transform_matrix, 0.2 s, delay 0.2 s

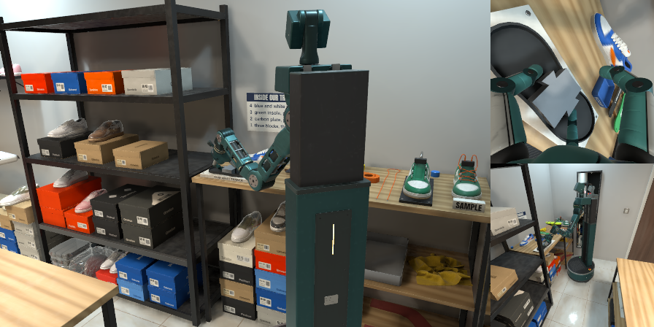R 625 157 63, 61 -49 -62, -30 -87 38, 103, tips 0 -61 153, 49 28 153, -54 31 153. Base. Camera -1122 469 559, 94 -20 -27, -22 -97 -3
matrix: 0.731 -0.304 0.610 0.625 0.045 -0.872 -0.488 0.157 0.680 0.384 -0.624 0.063; gripper: 0.103; thumb: 0.000 -0.061 0.153; index: 0.049 0.028 0.153; middle: -0.054 0.031 0.153
base: 0.000 0.000 0.000

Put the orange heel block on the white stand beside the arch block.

matrix: 0.731 -0.304 0.610 0.625 0.045 -0.872 -0.488 0.157 0.680 0.384 -0.624 0.078; gripper: 0.101; thumb: 0.000 -0.059 0.153; index: 0.051 0.029 0.153; middle: -0.052 0.030 0.153
base: 0.000 0.000 0.001
